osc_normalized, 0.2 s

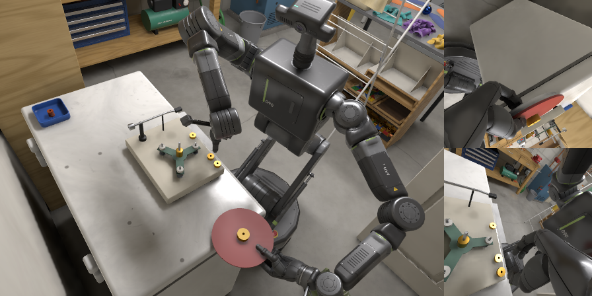R 381 -41 1008, 1 0 -100, -79 -61 -1, 30, tips 15 24 124, 24 69 125, 6 69 125, -10 40 66, -22 39 59. L 491 254 856, 4 -97 24, -1 24 97, 10, tips 15 -35 124, 23 -60 125, 6 -60 125, -10 -43 56, -22 -41 51. Base. Camera 914 362 1756, -54 -38 -75, -67 74 10

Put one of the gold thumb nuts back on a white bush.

[-0.040, 0.060, -0.067, -0.005, 0.008, -0.586, 0.39, 0.000, 0.000, 0.000, 0.000, 0.000, 0.000, 0.000, 0.000, 0.000, 0.000, 0.000, 0.000, 0.000, 0.000, 0.000, 0.000, 0.000, 0.000, 0.000, 0.000, 0.000, 1.00, 0.000, 0.000, 0.000, 0.000, 0.000, 0.000, 0.000, 0.000, 0.000, 0.000, 0.000, 0.000, 0.000, 0.000, 0.000, 0.000, 0.000, 0.000]
